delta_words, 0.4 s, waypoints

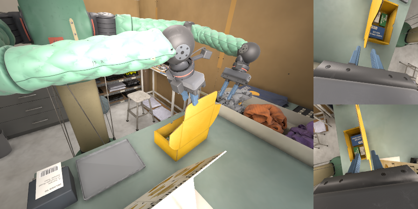R 116 244 442, 33 89 31, 63 3 -77, 32. L 328 320 617, -38 89 -26, -64 -5 77, 30. Base. Camera 560, 0 51 86, 100 0 0

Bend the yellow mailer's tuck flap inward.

R right 21 down 54 away 19 tipaway 0 L left 24 down 56 near 15 tipright 1 B500500500
